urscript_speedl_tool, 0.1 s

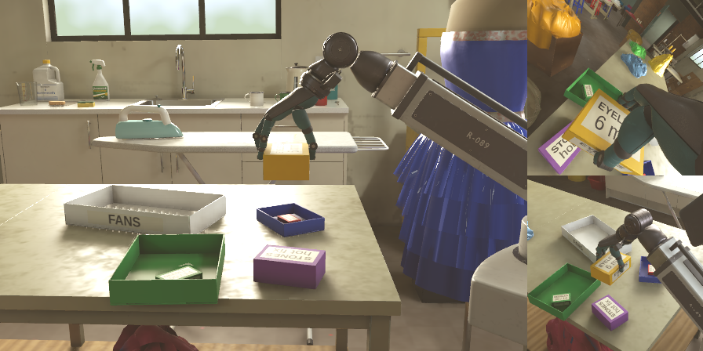R 39 217 1129, 1 100 -1, -100 1 8, 86, tips 14 -7 122, 21 95 122, 4 93 123, -12 93 119, -28 99 100. Camera 474, 0 23 97, 100 1 0

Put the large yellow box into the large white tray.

speedl(in_tool([-0.163, 0.142, 0.065, -0.01, -0.08, 0.19]), a=5)
rq_move(63)
set_thumb([0.000, 0.000, 0.000])
set_index([0.000, 0.000, 0.000])
set_middle([0.000, 0.000, 0.000])
set_ring([0.000, 0.000, 0.000])
set_little([0.000, 0.000, 0.000])
